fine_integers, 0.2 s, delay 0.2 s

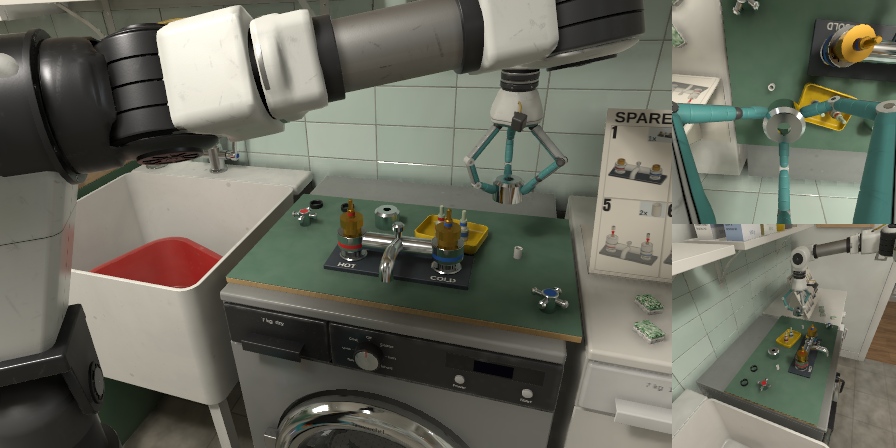R 239 -754 976, 0 -1 -100, 88 48 -1, 47, tips 0 -30 171, 26 15 171, -26 15 172. Base. Camera -461 -253 1383, 85 -21 -48, -27 -96 -6
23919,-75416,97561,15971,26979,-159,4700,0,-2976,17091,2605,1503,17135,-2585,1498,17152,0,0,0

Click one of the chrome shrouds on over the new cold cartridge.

21652,-65046,101263,11199,29316,-30,3232,0,-2075,16795,1420,793,16629,-1405,775,16647,-9,-3,0
